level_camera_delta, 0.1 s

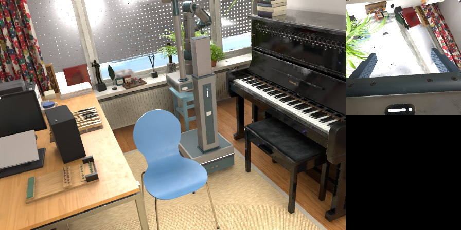R 76 567 2930, -85 39 36, -51 -42 -75, 110. Base. Camera 1039, -5 44 90, 99 12 0

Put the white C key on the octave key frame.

R500500500 B502500515
